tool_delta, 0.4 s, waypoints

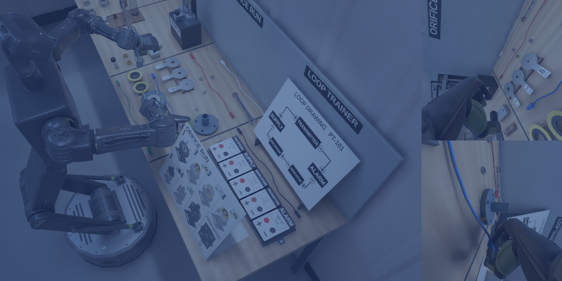R -102 1258 880, 42 68 -60, 85 -6 52, 3, tips 18 32 107, 18 56 108, 7 45 62, -10 43 56, -22 42 50. L -290 1093 1252, -22 85 47, -90 1 -43, 17, tips 17 -25 107, 17 -69 108, 6 -44 75, -10 -40 66, -21 -39 60. Base. Camera 1294, 0 82 57, 100 1 0

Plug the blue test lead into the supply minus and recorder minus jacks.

R436505446500500500497t498504496i502491495m500500500r500500500l500500500 L500500500500501500500t500500500i500500500m499500500r500500499l500500501 B500499500
